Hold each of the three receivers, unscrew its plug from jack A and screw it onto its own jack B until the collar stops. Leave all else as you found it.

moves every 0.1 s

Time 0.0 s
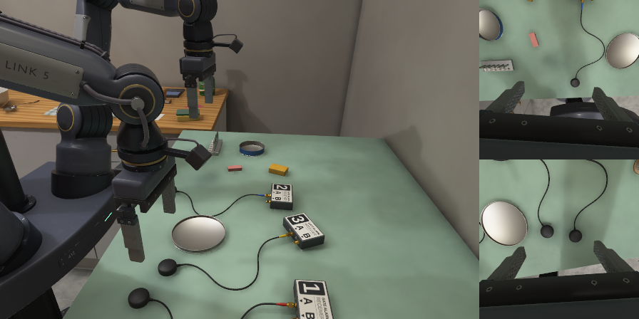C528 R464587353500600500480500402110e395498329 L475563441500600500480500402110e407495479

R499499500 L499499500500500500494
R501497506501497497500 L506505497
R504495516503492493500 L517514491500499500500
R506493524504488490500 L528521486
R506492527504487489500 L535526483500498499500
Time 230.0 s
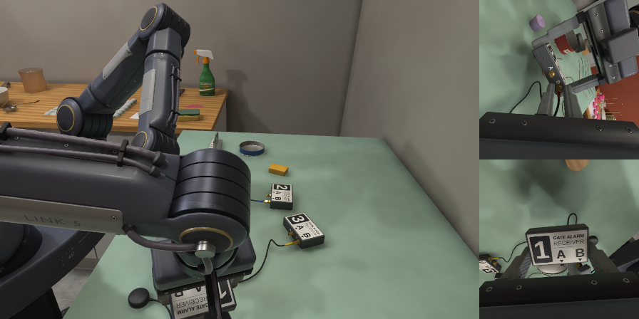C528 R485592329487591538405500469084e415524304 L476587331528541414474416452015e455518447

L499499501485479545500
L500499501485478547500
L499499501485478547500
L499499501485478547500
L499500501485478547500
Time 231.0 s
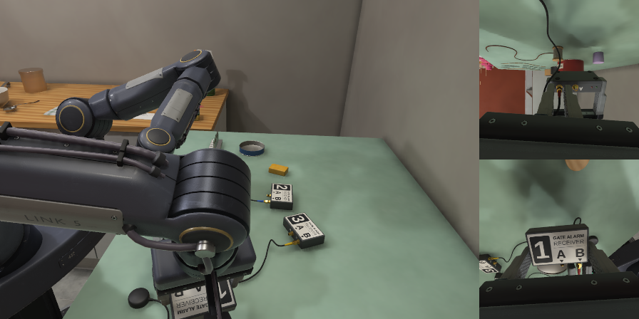C528 R485592329487591538405500469084e415524304 L476587332529541414595496530015e471544457

hold
hold
hold
hold
L500499501500500500485
hold
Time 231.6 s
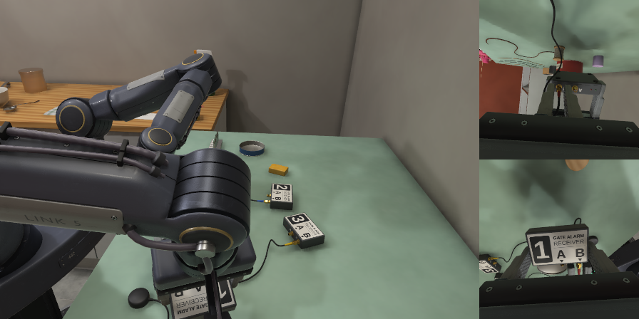C528 R485592329487591538405500469084e415524304 L476587331528541413595501531015e472545458

L499499501
hold
hold
hold
L499499501501502496500
L499499501506509480500
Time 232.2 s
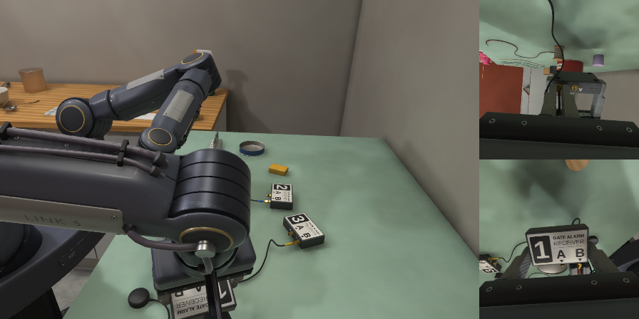C528 R485592329487591538405500469084e415524304 L476587331528541413596495529008e472544457

L499499501512517463500
L499499501514521454500
L499500501515522453500
L500500501515522454500
L500499501515522453500
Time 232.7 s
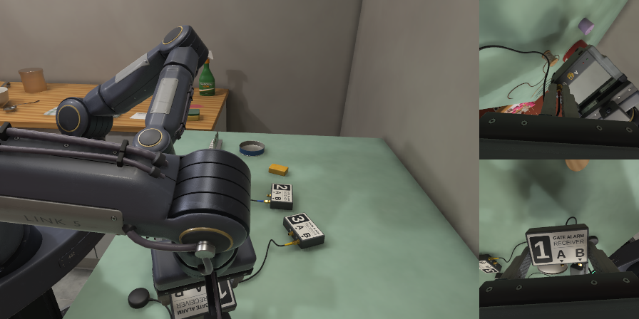C528 R485592329487591538405500469084e415524304 L476587331528541413568427488008e464529453

L500499502515522453500
L500499502515522453500
L500499501514521454500
L500499501514522453500
L500499501514522453500
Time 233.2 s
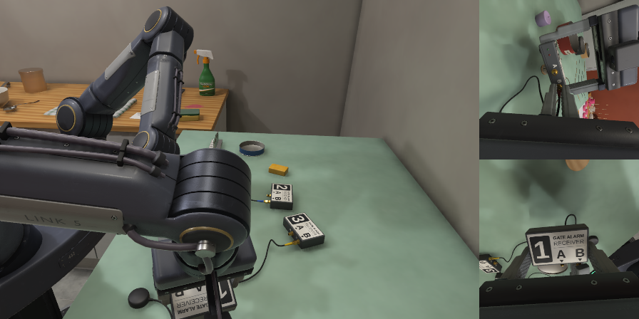C528 R485591329487591538405500469084e415524304 L476587331528541413469418452008e456519447

L500499501515522452500
L500499501515521453500
L500499501514521453500
L500499501514522453500
L500499501514522454500
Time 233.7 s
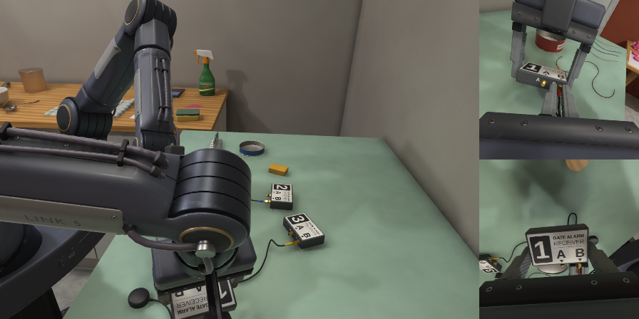C528 R485591329487591538405500469084e415524304 L476587331528541413407491466008e448512441

L499498501515521453500
L499498501515521453500
L499499501515522453500
L500499501514523453500
L500499501514522454500
